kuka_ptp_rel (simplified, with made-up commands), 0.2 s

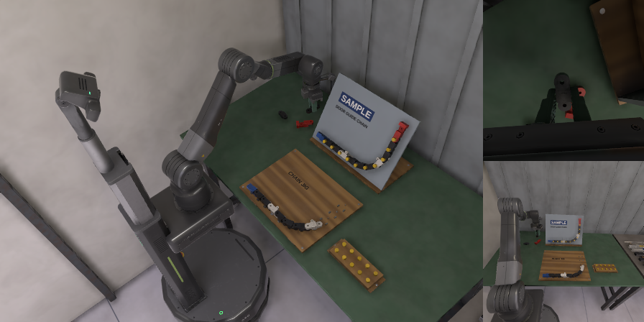R joints -6 57 54 0 68 25, 719 4 74, 0 0 -100, -32 -95 0, 21. Torso joints 481. Base. Camera -204 -1047 1393, 29 59 -76, 80 -59 -15

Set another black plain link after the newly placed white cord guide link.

PTP_REL {A1 -0.61, A2 -6.48, A3 13.28, A4 -0.09, A5 -6.81, A6 15.83}
GRIP(12.4)
